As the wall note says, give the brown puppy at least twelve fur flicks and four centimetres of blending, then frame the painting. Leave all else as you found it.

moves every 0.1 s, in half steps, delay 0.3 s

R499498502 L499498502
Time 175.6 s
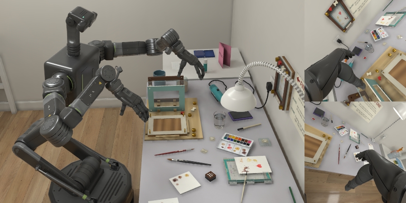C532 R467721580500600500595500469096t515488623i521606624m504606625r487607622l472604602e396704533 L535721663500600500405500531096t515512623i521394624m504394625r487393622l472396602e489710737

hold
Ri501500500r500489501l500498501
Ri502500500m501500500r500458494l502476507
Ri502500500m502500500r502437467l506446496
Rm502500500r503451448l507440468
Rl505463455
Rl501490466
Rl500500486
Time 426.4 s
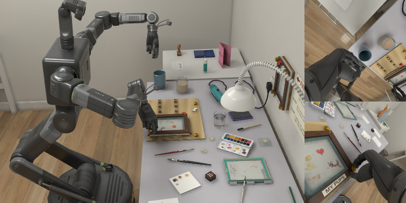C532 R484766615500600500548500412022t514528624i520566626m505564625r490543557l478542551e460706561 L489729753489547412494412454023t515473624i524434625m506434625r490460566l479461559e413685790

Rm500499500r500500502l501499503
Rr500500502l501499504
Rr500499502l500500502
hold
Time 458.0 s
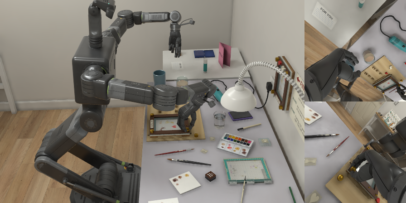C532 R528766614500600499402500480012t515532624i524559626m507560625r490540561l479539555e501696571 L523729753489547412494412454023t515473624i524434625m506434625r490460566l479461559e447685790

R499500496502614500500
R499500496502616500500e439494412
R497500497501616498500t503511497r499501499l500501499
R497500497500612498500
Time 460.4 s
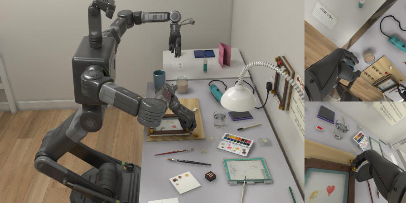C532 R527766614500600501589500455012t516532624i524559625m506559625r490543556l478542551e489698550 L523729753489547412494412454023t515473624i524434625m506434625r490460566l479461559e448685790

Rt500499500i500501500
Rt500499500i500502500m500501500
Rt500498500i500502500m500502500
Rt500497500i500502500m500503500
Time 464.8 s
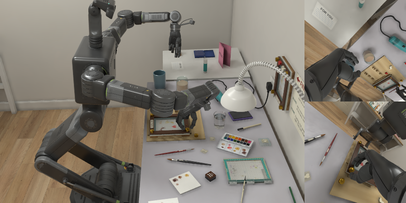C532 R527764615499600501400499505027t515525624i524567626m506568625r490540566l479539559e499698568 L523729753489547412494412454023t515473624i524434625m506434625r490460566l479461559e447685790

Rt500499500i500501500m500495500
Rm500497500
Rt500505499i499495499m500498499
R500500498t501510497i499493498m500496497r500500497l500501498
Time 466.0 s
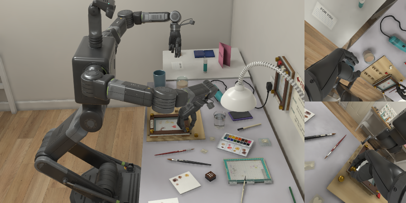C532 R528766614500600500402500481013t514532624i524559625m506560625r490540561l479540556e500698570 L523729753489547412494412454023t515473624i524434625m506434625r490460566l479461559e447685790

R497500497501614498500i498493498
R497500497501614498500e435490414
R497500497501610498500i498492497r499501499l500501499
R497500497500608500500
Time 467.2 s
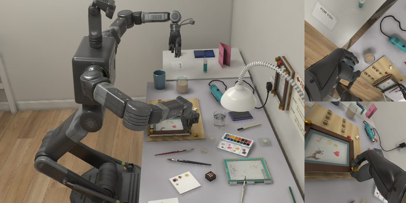C532 R527766614499600500542501591012t515532624i524559625m506560625r490543556l478541551e474690534 L523729753489547412494412454023t515473624i524434625m506434625r490460566l479461559e448685790

R497500497500564500500
R496500499498580500500
R498500499498594500500e533536529
R498500499498606499500
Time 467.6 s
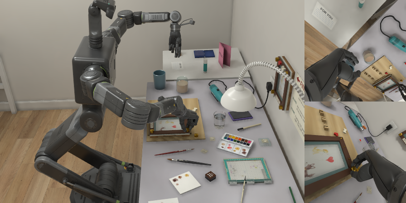C532 R527766614500600500577500564012t515533624i524559625m506560625r490543556l478541551e473690534 L523729753489547412494412454023t515473624i524434625m506434625r490460566l479461559e448685790

R498500499498612499500e565532569
R498500499500616500500
R498498499500610500500e561532585
R498500499498588500500
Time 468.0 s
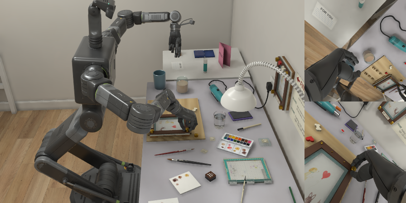C532 R527766614500600500600500505012t515533624i524559625m506560625r490543556l478541551e479698539 L523729753489547412494412454023t515473624i524434625m506434625r490460566l479461559e447685790

R498498499498564500500t502509497i499493498m500496498e533510554
R498498499498534500500t501503499i500498499m500499499
Rt500499500i500501500m500501500
Rt500499500i499502500m500501500
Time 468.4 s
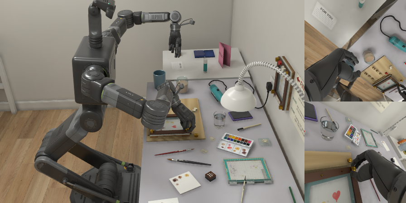C532 R527766614500600501576500435012t515532624i524559625m506560625r490543556l478541551e491704554 L523729753489547412494412454023t515473624i524434625m506434625r490460566l479461559e448685790

R498498499t500498500i499502500m500502500
Rt500498500i500502500m500502500
Rt500495500i500507500m500506500r500499501l500499501
Rt500494500i500510500m500508500r500500503l500499504
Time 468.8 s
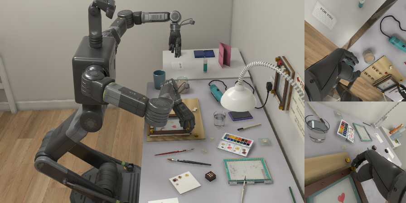C532 R527766614500600500565500424015t515530624i525561626m507561625r490543556l478541551e493704558 L523729753489547412494412454023t515473624i524434625m506434625r490460566l479461559e447685790

Ri500507500r500499504l500499503
Rr500497504l501499506
Rr500498505
Rr500500504l501499504
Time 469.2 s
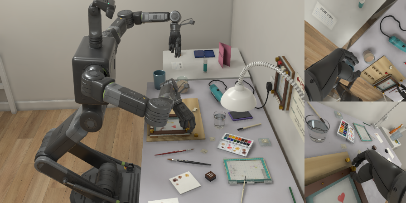C532 R527766614500600500565500424027t515526624i524568626m507567625r490542557l478541553e493704558 L523729753489547412494412454023t515473624i524434625m506434625r490460566l479461559e447685790

Rr500501503
Ri499500500r500500502
hold
R498496499500494500500r500499501
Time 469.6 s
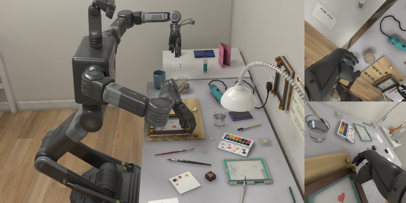C532 R527766614500600500565500424032t515523624i524571626m507570625r490540563l479539559e493704558 L523729753489547412494412454023t515473624i524434625m506434625r490460566l479461559e447685790

R500490498502454500500r500500501e484476467
R500484498502410500500e462458433
R497486497500386500500e443456415
R495492497500382500500e431466413
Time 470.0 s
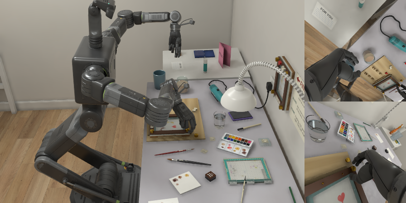C532 R527766614500600500566500425032t515523624i523571626m507570625r490540565l479539559e493704558 L523729753489547412494412454023t515473624i524434625m506434625r490460566l479461559e447685790

R496498499500384500500e431468422
R498498499502386500500
R498498499502400500500e456462459
R500496498502420500500
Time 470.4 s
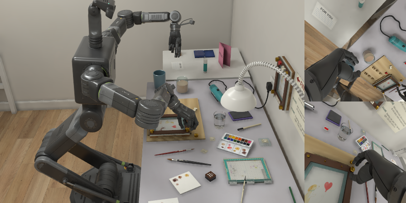C532 R527764614500600500597500477032t515523624i523571626m507570625r490540566l479539559e483696543 L523729753489547412494412454023t515473624i524434625m506434625r490460566l479461559e447685790

R500496498502430500500
R500498498502436500500e500462502
R501498496502442500500
R501498498500446500500e508494506
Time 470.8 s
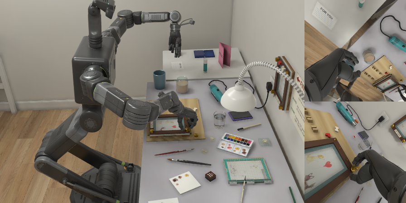C532 R527764614500600499587501550032t515523624i523571626m507570625r490540566l479539559e474689534 L523729753489547412494412454023t515473624i524434625m506434625r490460566l479461559e447685790

R500498498500446500500e502530500
R498498499500444500500e499552496
R497498497502432500500
R497500497502422500500
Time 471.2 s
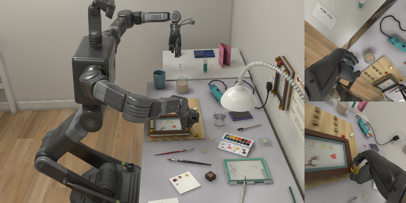C532 R527764614500600499553501585032t515523624i523571626m507570625r490540566l479539559e475684535 L523729753489547412494412454023t515473624i524434625m506434625r490460566l479461559e447685790

R498498499502412500500
R498498500500398500500e554520555
R498498500500386500500
R500498500500382500500e569508587
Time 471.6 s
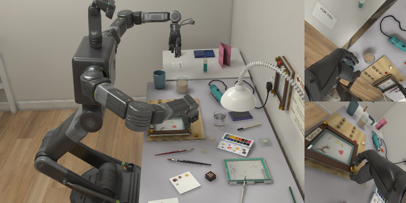C532 R527764614500600500516500599032t515523624i523571626m507570625r490540566l479539559e477694537 L523729753489547412494412454023t515473624i524434625m506434625r490460566l479461559e447685790

R500500498500382500500
R500498498498380499500e556496592
R499500496498382499500t500503500i500496500m500496500
R499500496498384499500t500504500i500494500m500495500e539488579
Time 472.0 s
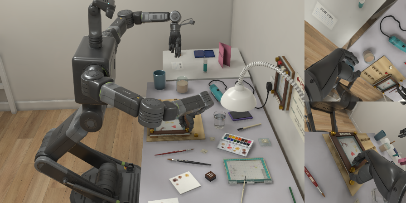C532 R527764614500600501437499577032t515523624i523571626m507570625r490540566l479539559e489698550 L523729753489547412494412454023t515473624i524434625m506434625r490460566l479461559e447685790

R500504498498390499500t500504500m500495500
R501506498498412499500t500504500i500494500m500495500
R499510496498440499500t500503500i500494500m500495500
R499506496498470499500t500504500i500494500m500495500
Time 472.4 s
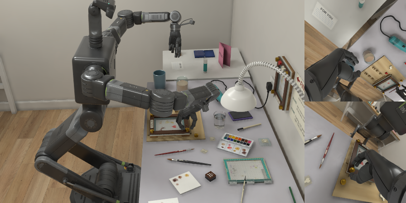C532 R527764614500600501400499504027t515526624i523567626m507567625r490540566l479539559e499697567 L523729753489547412494412454023t515473624i524434625m506434625r490460566l479461559e447685790

Rt500504500i500494500m500495500
R500500498t500499500i500494500m500499500
R500500498500500500500t500503499i500498499m500498499
Rt501508498i499496498m499496498r500500498l500501498
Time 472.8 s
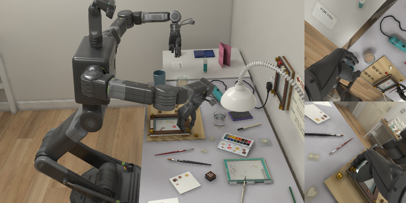C532 R527766614500600500409500459017t515529624i523561626m507562625r490540566l479539559e501696573 L523729753489547412494412454023t515473624i524434625m506434625r490460566l479461559e447685790

R500500498500506500500t501513496i499495497m499494497r500500497l501500497e500496502
R498500499500522500500r500500497l501500497e496498493
R498500499500546500500t501512497i499493498m500493498r500500497l501500497
R498500499502578500500r500500497
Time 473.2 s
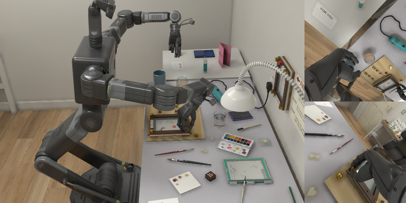C532 R527766614500600500409500458014t515531624i524558626m506560625r490540566l479539559e501696574 L523729753489547412494412454023t515473624i524434625m506434625r490460566l479461559e447685790

R497498497502602500500r500500497l500500498e477510444
R497500497500614500500r500500497l500500498
R498500499500616500500e459504421
R498500499500614500500t503512497i498495498m500493497r500501497l500501498
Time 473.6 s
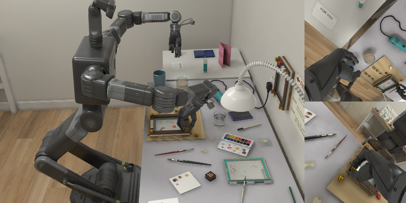C532 R527766614499600499402499480012t515532624i524558625m506560625r490540562l479539555e500698570 L523729753489547412494412454023t515473624i524434625m506434625r490460566l479461559e447685790

R498500499500616498500e442496411
R500500498500616498500
R500500498501614498500i499494498r499501499l500501499e435486421
R499500496502606500500
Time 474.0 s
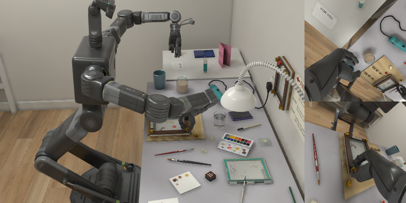C532 R527766614499600500417500556012t514532624i524557625m506560626r491540559l479540553e492699555 L523729753489547412494412454023t515473624i524434625m506434625r490460566l479461559e447685790

R499500496501598498500e452462452
R499500496500582498500r500502499
R499500496500570498500
R499500496500562500500
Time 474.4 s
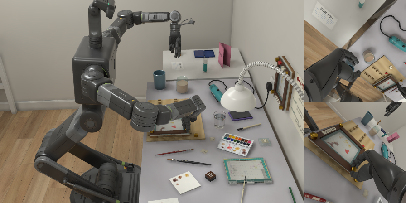C532 R527766614499600499493500600012t514532624i524558625m507561626r490542557l478541551e479696539 L523729753489547412494412454023t515473624i524434625m506434625r490460566l479461559e447685790

R497500497502558500500e488486491
R498500499500560500500t505511497m499491496l500501500e485518487
R500500498500562498500e482544486
R501500496500550498500
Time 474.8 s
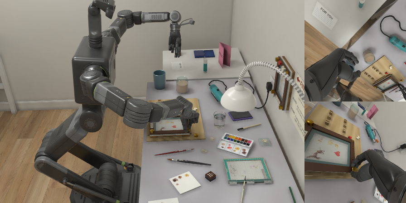C532 R527766614499600499540501592012t513532624i524557625m507561626r490543556l478541551e475689535 L523729753489547412494412454023t515473624i524434625m506434625r490460566l479461559e447685790

R503498493500526498500
Rt501509497i499498499m499490496
Rm499489495
hold
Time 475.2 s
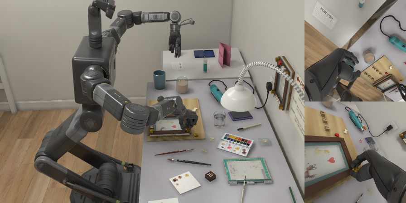C532 R527766615499600501576500565009t517534624i523554625m507562626r490543556l478542551e472694533 L523729753489547412494412454023t515473624i524434625m506434625r490460566l479461559e448685790

hold
hold
hold
Rt500506498i500499500m499492497
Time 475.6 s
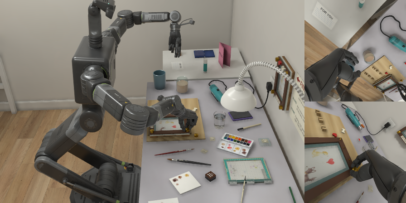C532 R527766615500600501578500563009t517534624i523554624m507562626r490543556l478542551e472695533 L523729753489547412494412454023t515473624i524434625m506434625r490460566l479461559e447685790

Rt500502499m500498499
Rt500499500i500501500m500501500
Rt500499500i500501500m500501500
Rt500498500i499502500m500501500
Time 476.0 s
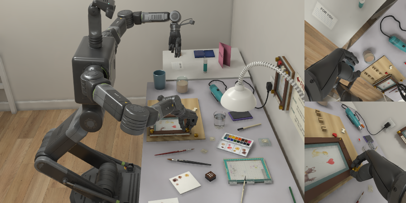C532 R527766615500600501578500563009t517534624i523554624m507562626r490543556l478542551e472695533 L523729753489547412494412454023t515473624i524434625m506434625r490460566l479461559e447685790

Rt500497500i499502500m500502500
Rt500494500i500508499m500506499r500499502l500499501
Rt499493500i500513499m500506499r500498504l500498503
Ri500514500r500497505l501498506
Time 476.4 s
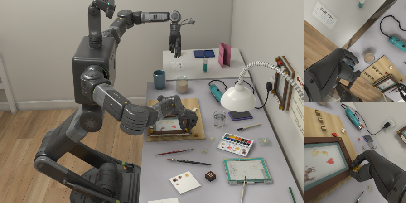C532 R527766615500600501578500563014t517532624i524557625m507564626r490543556l478542551e472695533 L523729753489547412494412454023t515473624i524434625m506434625r490460566l479461559e448685790

Ri500507500r500499506l500499504
Rt499498501i500500501r500500504l500500502
Rr500501503l500500502
Rr500500502
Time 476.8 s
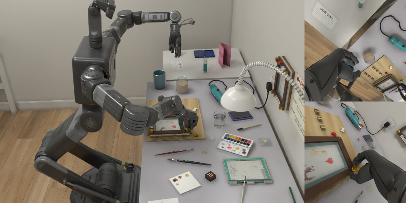C532 R527766614500600500578500562030t516525624i524570625m507570625r490541560l478540554e472695533 L523729753489547412494412454023t515473624i524434625m506434625r490460566l479461559e448685790

Rr500500502
Rl501500501
R498498499500496500500r500499501
R498498499500484500500
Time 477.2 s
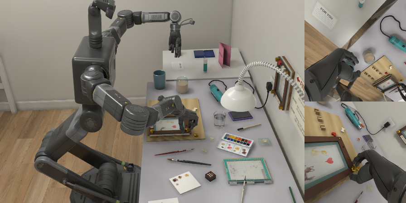C532 R527766614500600500578500563033t515523625i524571626m507571625r490541564l478540558e472695533 L523729753489547412494412454023t515473624i524434625m506434625r490460566l479461559e448685790

R500498498500474500500l500499501
R500498498500480500500
R500498498
hold
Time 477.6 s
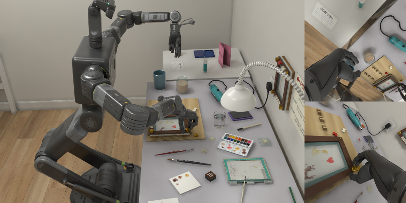C532 R527766614500600500575500566033t515523625i524570626m507571625r490540566l479540559e472694533 L523729753489547412494412454023t515473624i524434625m506434625r490460566l479461559e447685790

Rt500504500i500496500m500497500
Rt500506500i500494500m500495500
Rt500506500i500494500
R498500499t499505500i500494500m500495500
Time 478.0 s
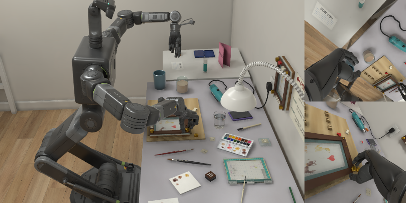C532 R527766614500600500569500573033t515523625i524570626m507571625r490540566l478539559e472693533 L523729753489547412494412454023t515473624i524434625m506434625r490460566l479461559e447685790

Rt499505500i500494500m500495500
Rt500505500i500494500m500495500
Rt500506499i500493499m500495500
Rt500503499i500497499m500499500
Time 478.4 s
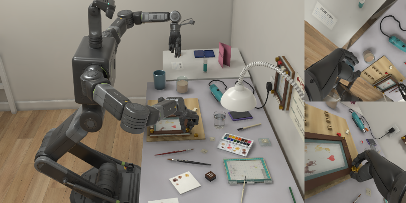C532 R527766614500600500569500572020t515529625i524564626m507565625r490540566l478539559e472693533 L523729753489547412494412454023t515473624i524434625m506434625r490460566l479461559e447685790

Rt501508497i499496498m499498498r500500499l501500499
Rt501513496i498494498m499496498r500500497l501500497
Rt501514496i498493498m500494498
Rr500500497l501500497
